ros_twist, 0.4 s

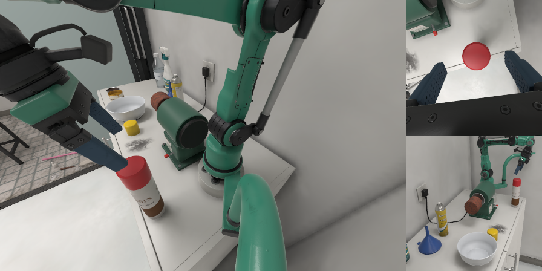R 169 132 256, -24 -19 -95, -62 79 0, 76. Camera 14 257 395, 12 -75 -65, -99 -16 0

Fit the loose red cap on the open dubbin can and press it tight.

finished: true
